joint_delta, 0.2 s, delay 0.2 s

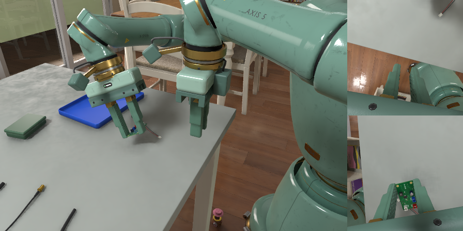R joints 111 1 -74 36 146 -124 18, 659 -10 48, -27 35 -90, 84 -37 -39, 29. L joints 128 25 -91 96 145 -117 72, 547 84 100, -1 0 -100, -62 -78 1, 18. Torso joints 118. Camera 702 463 371, -23 -82 -52, -97 26 2

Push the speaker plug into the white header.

R443583591523504540534471 L431334547320442468303500
